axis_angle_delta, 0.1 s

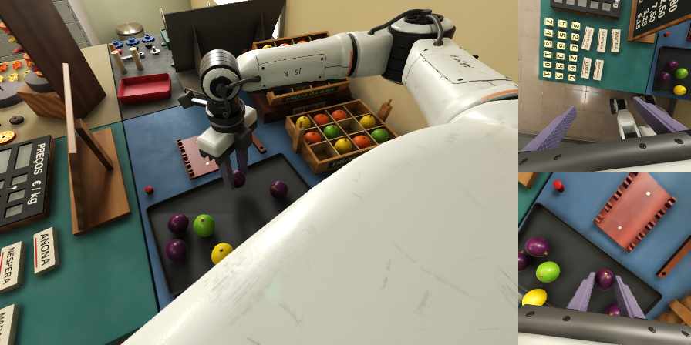R 421 -242 55, -3 -1 -100, 26 -97 0, 43. L 364 249 279, 0 0 -100, 0 -100 0, 128. Base. Head -42 52. Camera 126 -50 516, 46 -41 -79, -67 -74 0

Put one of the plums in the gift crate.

right position: -0.3 -0.2 0.0; rotation: 0.28 -0.84 0.47 9.1; gripper: 4.2
left rotation: 0.76 -0.65 0.01 0.1
head: 0.1 0.0
